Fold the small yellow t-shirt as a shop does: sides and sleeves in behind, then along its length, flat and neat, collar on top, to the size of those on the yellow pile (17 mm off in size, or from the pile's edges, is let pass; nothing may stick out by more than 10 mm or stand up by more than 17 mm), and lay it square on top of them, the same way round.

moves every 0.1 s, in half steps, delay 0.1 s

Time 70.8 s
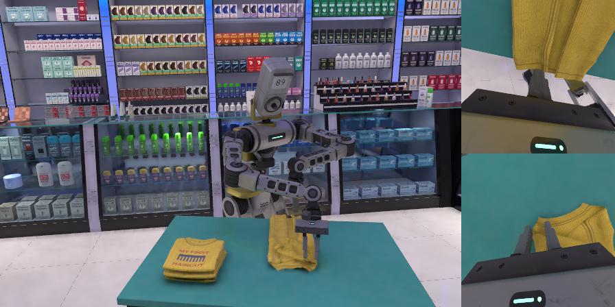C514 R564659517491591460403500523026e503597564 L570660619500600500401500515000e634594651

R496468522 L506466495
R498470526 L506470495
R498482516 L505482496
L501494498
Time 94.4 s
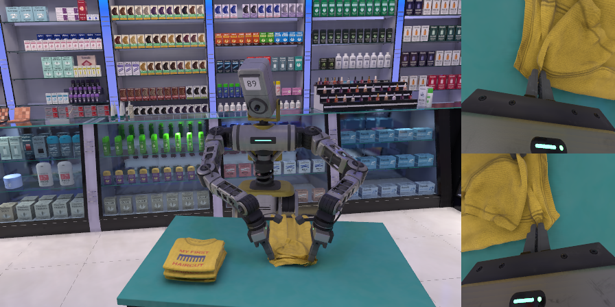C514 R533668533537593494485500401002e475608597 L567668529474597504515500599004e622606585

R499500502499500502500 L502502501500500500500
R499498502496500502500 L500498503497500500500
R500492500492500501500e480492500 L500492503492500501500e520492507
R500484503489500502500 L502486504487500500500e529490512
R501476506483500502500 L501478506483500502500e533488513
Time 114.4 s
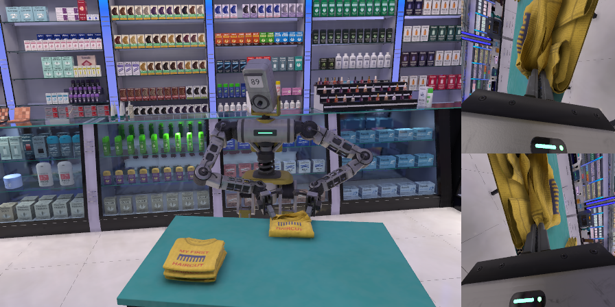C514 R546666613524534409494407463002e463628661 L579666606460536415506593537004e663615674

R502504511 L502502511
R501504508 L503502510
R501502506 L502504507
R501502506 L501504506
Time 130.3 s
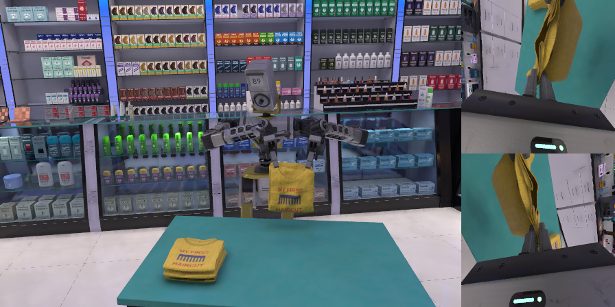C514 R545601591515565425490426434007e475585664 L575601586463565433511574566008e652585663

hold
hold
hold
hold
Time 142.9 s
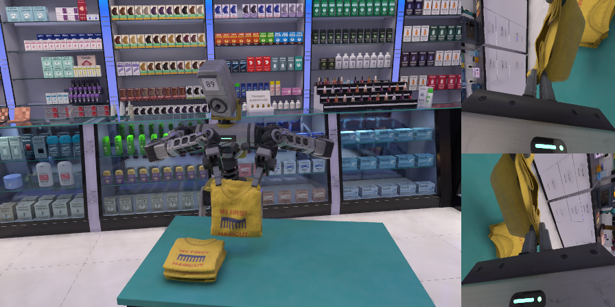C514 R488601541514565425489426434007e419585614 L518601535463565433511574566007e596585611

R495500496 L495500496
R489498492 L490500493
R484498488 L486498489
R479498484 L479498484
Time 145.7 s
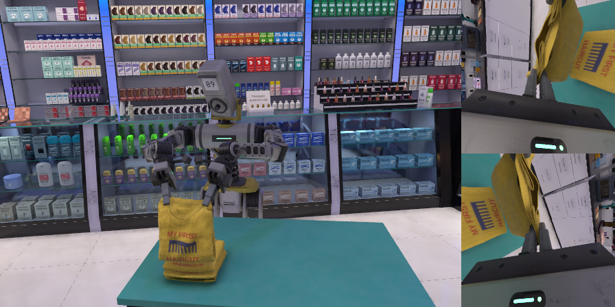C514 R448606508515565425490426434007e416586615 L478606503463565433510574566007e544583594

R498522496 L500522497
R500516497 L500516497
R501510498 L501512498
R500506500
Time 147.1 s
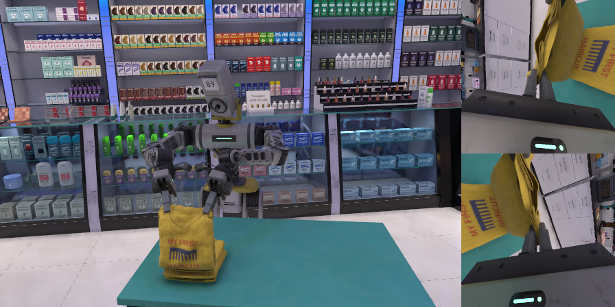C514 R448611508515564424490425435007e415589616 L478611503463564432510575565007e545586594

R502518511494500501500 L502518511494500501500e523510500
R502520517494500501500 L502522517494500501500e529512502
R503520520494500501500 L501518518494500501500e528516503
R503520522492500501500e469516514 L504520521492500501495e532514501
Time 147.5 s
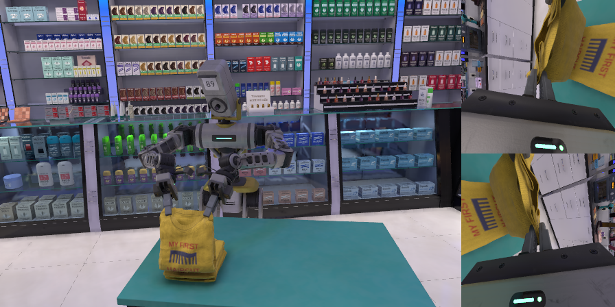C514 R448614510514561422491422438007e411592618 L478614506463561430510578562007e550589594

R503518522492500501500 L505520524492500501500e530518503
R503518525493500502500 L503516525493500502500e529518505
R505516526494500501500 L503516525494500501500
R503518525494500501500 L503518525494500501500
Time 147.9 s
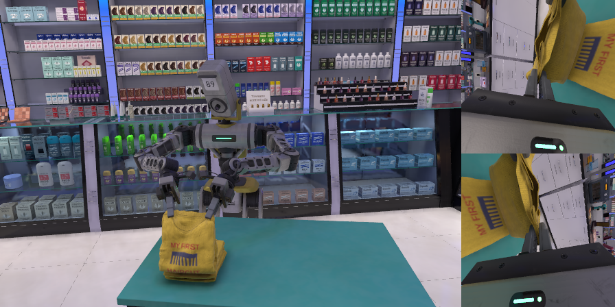C514 R449618516513557419491419442007e405596621 L479618511462557427509581558005e557592595

R503516525492498501500 L503518525492500501500
R505518524492498501500 L505518524492500501500
R503520522493500502500 L503518522493500502500
R503520522494500501500 L503518522493500502500
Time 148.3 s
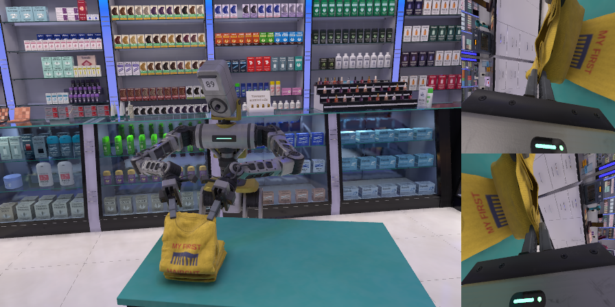C514 R450622521514552416492416447007e400600625 L480622516462552424508584553005e562596596

R503520522493500500500 L503520522492500501500
R503520522492500501500 L503520522493500500500
R503520522493500502500 L503520522493500502500
R502520521493500502500 L503520522493500502500
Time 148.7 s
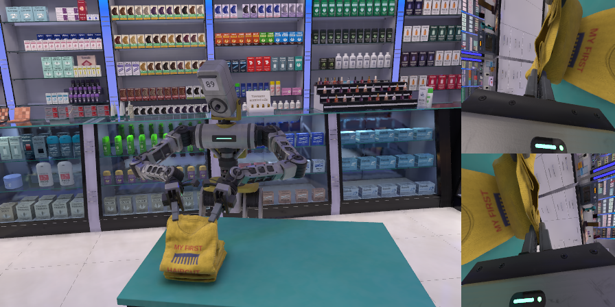C514 R451627526513547413493413452007e397606629 L481627522461547421507587548005e566602598

R504522521493500502500 L504520521492500501500
R504522521493500500500 L503520520492500501500
R502520521493500500500 L504522521493498502500
R502520521492500501500 L503522522494498501500
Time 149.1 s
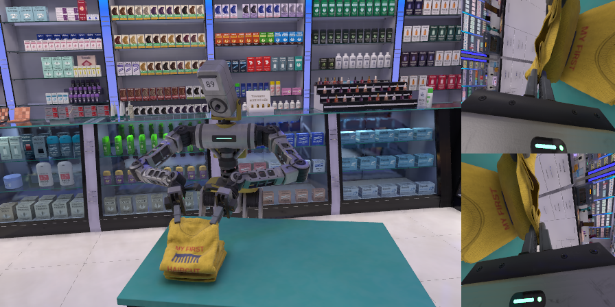C514 R451632531513543410493410456007e395611633 L482632526461543418506590544005e569608601

R504522521493500502500 L502522521493500500500
R504522521493500502500 L503522520492500501500
R503520520493500502500 L503520520492500501500
R502512511 L502512511
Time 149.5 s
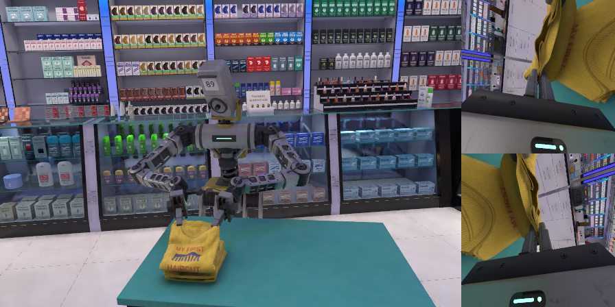C514 R452636535512539409494408460007e395615636 L482636530461538416506592539005e570611603

R500504503498500499500
hold
L500500500
hold
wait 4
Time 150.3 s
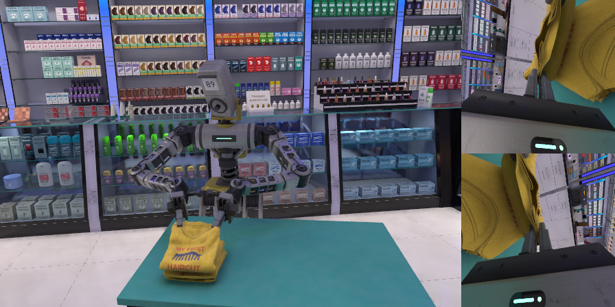C514 R452637536512538408494408462007e394617637 L482637531461538416506592538005e571613604

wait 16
R501510508496500502500 L501508508496500502500
R502518517493500502500 L502518517493500502500
R503524522492500501500 L504524521492500501500
R503522520493500500500 L503522520492500501500
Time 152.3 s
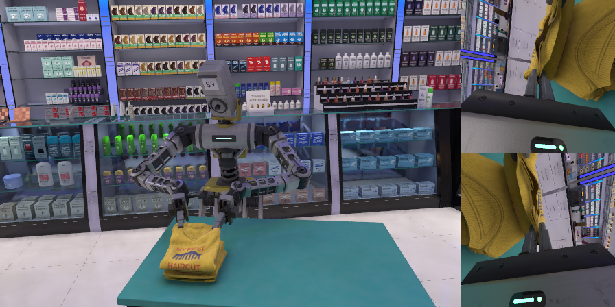C514 R452639538512535407495407464007e394619639 L483639533461535415505593536005e571615605

R503524520493500500500 L503522520493500502500
R501522518492500501500 L503522520493500502500
R503524520493500502500 L503524520493500500500
R504524518493500502500 L501524518493500500500
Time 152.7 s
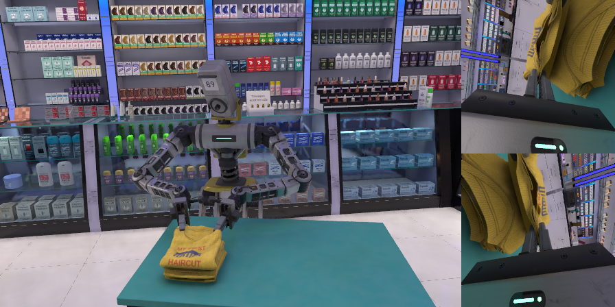C514 R453644542512530405495405470007e394625644 L483644538460530413504595531005e573620609

R504524518492500501500 L501524518492500501500
R502524517492500501500 L501524518493500502500e505516514
R501522516494500501500 L504522515493500502500
R502520514494500501500 L503520512494500501500
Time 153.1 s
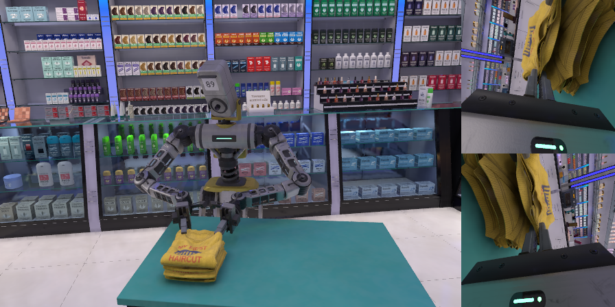C514 R454649546511525404496403475007e395630648 L484649542460525412504597526005e573625612

R503516510494500501500 L502518511496500499500
R502512507 L500512507496500499500
R499508504497500500500 L499508504497500500500
R500506503 L500506503
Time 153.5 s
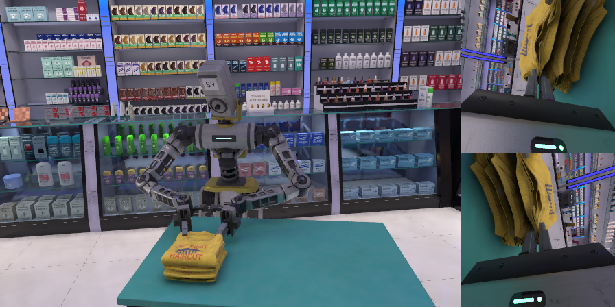C514 R454652548511522403497403477007e396633651 L484652543460522411504597523005e574627614

hold
R500502500
hold
hold
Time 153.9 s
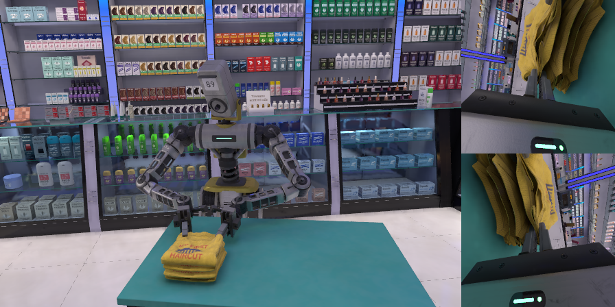C514 R454653548511522403497403478007e396633652 L484653544460522411503597523005e574628614

hold
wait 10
R500498500500500500526 L500500500499500502527
R500496500 L500496500
R501492498e495490494 L500494500500500500500
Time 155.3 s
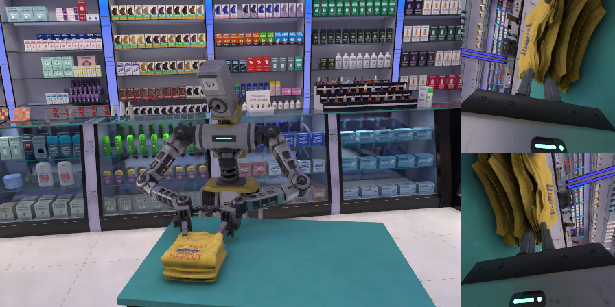C514 R454652548511521403497403478032e396633652 L484653544460521411503598522032e574628615

R500492497 L500492497
R500490497 L500490497
R498490499 L500490497
R500490497 L500490497
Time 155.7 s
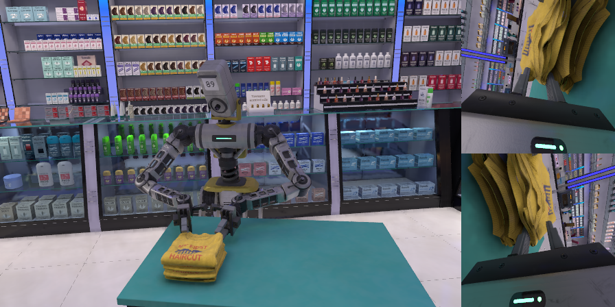C514 R454651548511522403497403478033e395631650 L484651543460522411503597522032e574627614

hold
R502498501 L500498503
R502500511 L502500511
R503500520 L503500520
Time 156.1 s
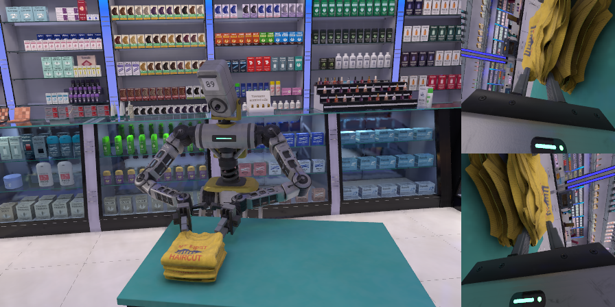C514 R454650548511522403497403478033e395631650 L484650543460522411503597522032e574627614

R502498524 L505500524
R503498525 L505498524
R505500524 L505498524
R503500522 L502500524
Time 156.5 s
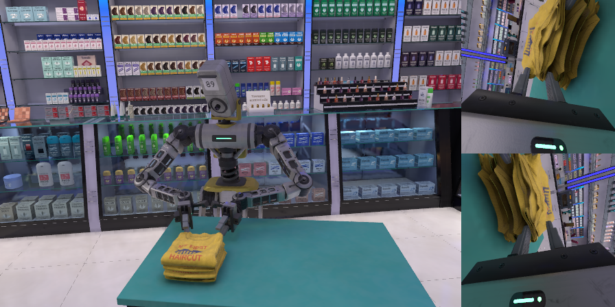C514 R455650553512522403497403478033e394632653 L485649548460522411503597522032e576627615

R503498522 L502500524
R502500524 L503498522
R503500525 L505498524
R505498524 L505498524
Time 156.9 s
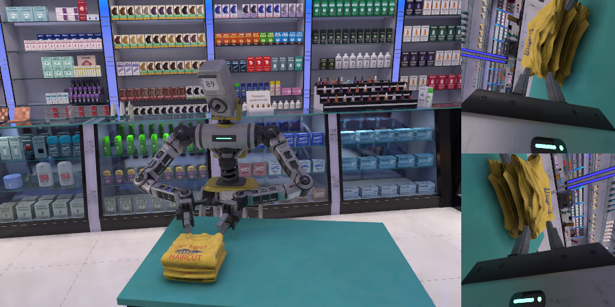C514 R455649559511522403497403478033e392633656 L486649554460522411503597522032e578629618

R504488521 L503490520
R502480517 L502480517
R502476514 L502474514e508488493
R502474514 L502474514
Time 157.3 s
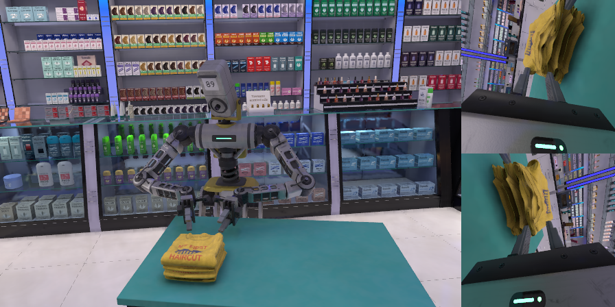C514 R456647562511522403497403478033e391632658 L486647558460522411503597522032e579629618

R502474514 L502474514
R502476514 L502476514
R501484508 L501484508
hold
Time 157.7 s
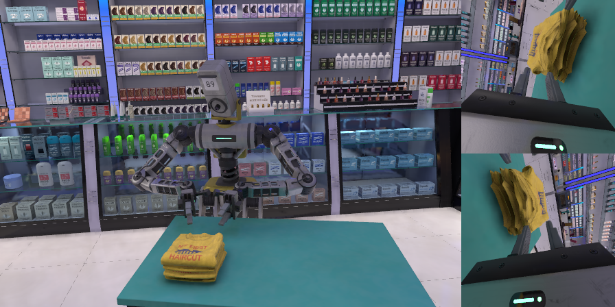C514 R457641565512522403497403478033e390631658 L487641561460522411503597522032e580627617

R500500500
hold
L500500500500500500494
L500500500501502498500
L500500500501504496500
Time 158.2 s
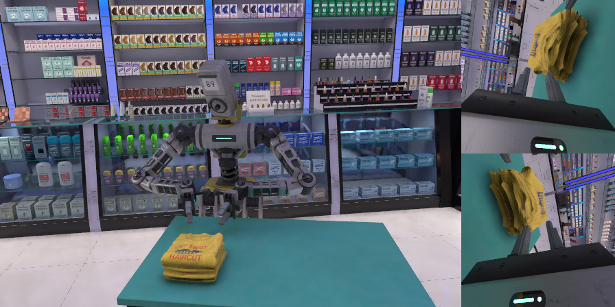C514 R457641565511522403497403478033e390631658 L487641561460522411503597522026e581626617

L500500497502508494500
L499502494504512491500
L500500490506514489500
L500500490508518486500
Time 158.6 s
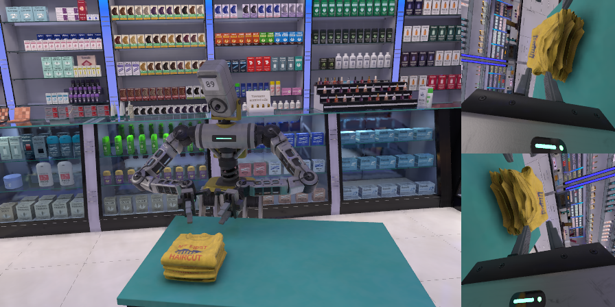C514 R457641565511522403497403478033e390631658 L487641560456525414509597524026e582624616

L500502487509522482500
L500502487510526480500
L500500487510526480500
L500500487510526480500
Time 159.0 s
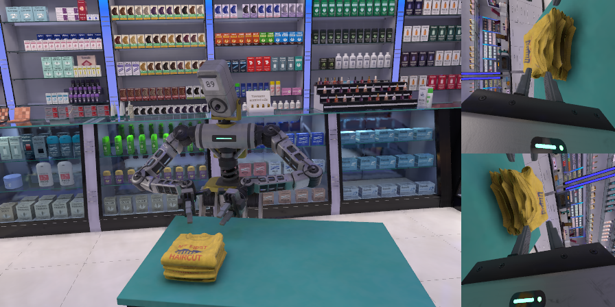C514 R457641565511522403497403478033e390631658 L487641557446538425527592527026e587612612

L500502487510526480500
L498502489511526478500
L498502489511526478500
L498502489510526480500
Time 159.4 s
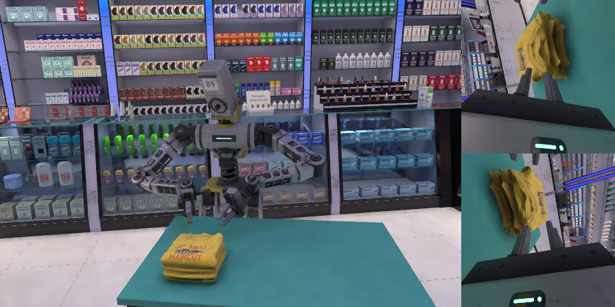C514 R457641565511522403497403478033e390631658 L486642555440550437544586527026e588602608

L498502489510526480500
L498502489511526478500
Re501500498 L498502489511526478500e468418476
Re501500498 L498504489510524480500e463426479
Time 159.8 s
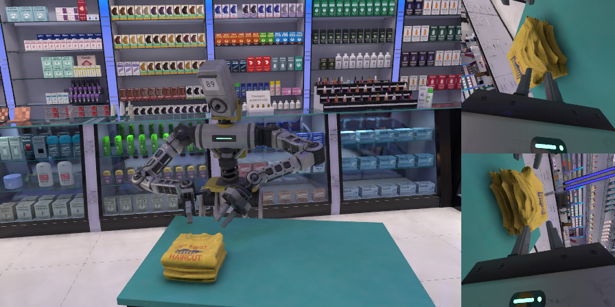C514 R457641565511522403497403478033e390631658 L486642552438563453561576522026e585587603

L500504487510524480500e462446484
L498504489511526478500e465474486
L497506490511526478500e470500487
L496508492512526481500e470512487
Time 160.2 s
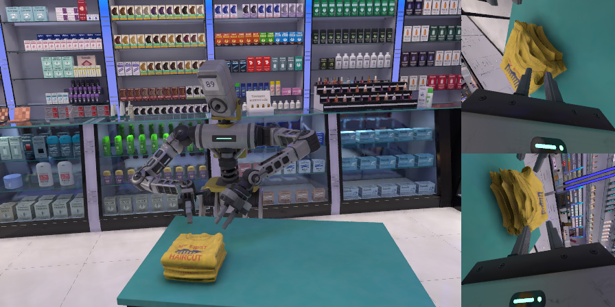C514 R457641565511522403497403478033e390631658 L486642549442575469575564515026e577576599

L498508493512526481500e465512486
L499508492510526480500
L497508490508526479500
L497508490510526480500
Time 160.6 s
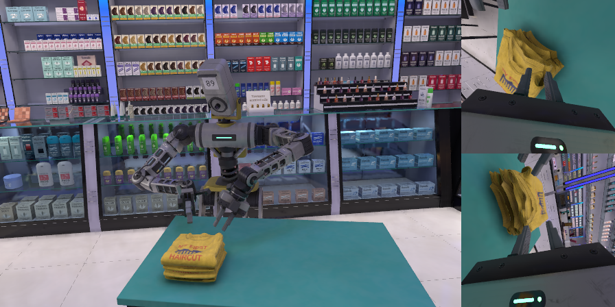C514 R457641565511522403497403478033e390630658 L485644547451586487586550503026e567579596

L497506490509524482500
L499508492508522483500
L498506493505518486500
L499504494506512489500
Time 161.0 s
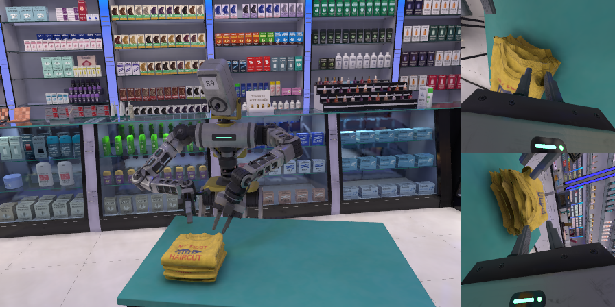C514 R457641565511522403497403478033e390630658 L485646545461592501592538490026e556581594

L500502497503508492500
L498502499
L498502499501502498500
hold
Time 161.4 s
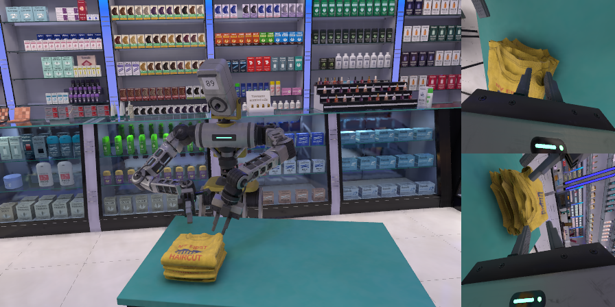C514 R457641565511522403497403478033e390630658 L485646545466594505593535486026e552582594

L500500500
hold
hold
hold
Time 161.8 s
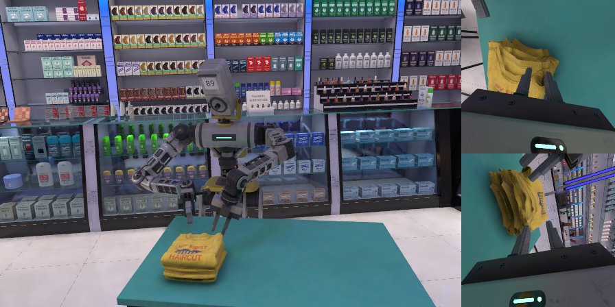C514 R457641565511522403497403478033e390630658 L485646545466594505593535486026e552582594

L501504498
L500508497
L498512499
L498512499
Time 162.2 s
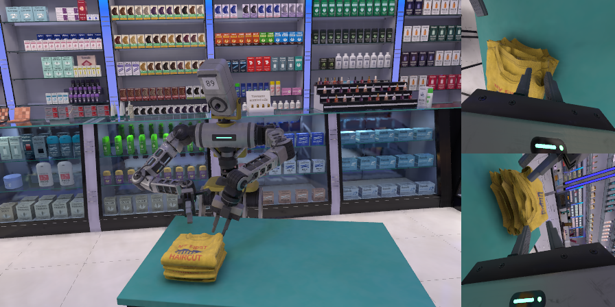C514 R457641565511522403497403478033e390630658 L485648544466594506593534486026e551583593

L500512497
L500512497
L500512497
L500510500
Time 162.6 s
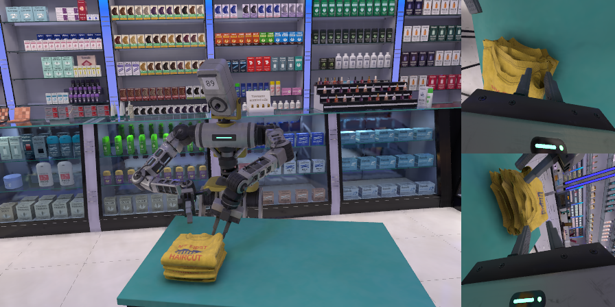C514 R457641565511522403497403478033e390630658 L485650544466594505593534486026e551584594

L500506500
hold
hold
L500500500500500500495
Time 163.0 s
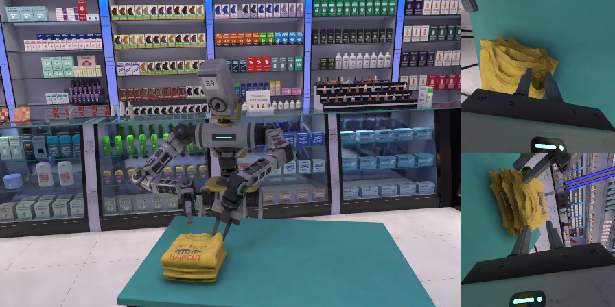C514 R457641565511522403497403478033e390630658 L485651544466594505593535486026e550585594

hold
hold
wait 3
L500500500500500500497
L500502500
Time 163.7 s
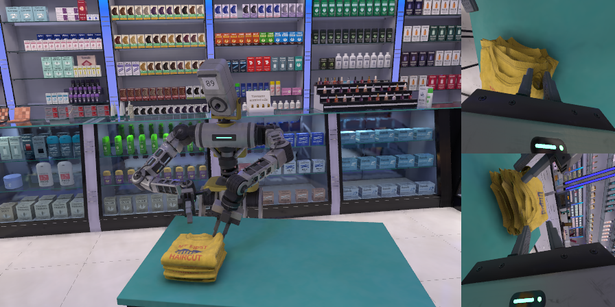C514 R457641565511522403497403478033e390630658 L485651544466594505593535486020e550585594

hold
hold
L500500500500500500495
L500502500
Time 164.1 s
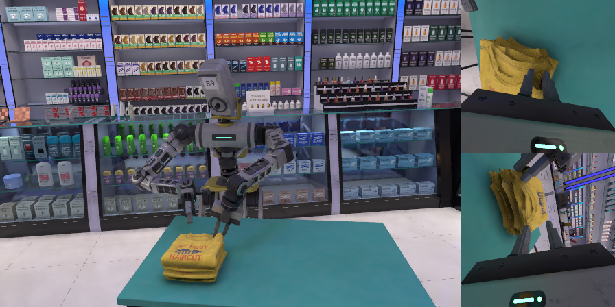C514 R457641565511522403497403478033e390630658 L485651544466594505593535486013e550585594

hold
hold
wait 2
L500500500500500500493
L500500500498500499493
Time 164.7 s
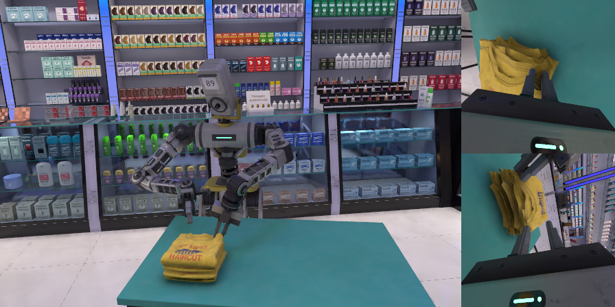C514 R457641565511522403497403478033e390630658 L485652544466594505593535486003e550585594

L500500500498500499495
L500500500500500500500
hold
hold
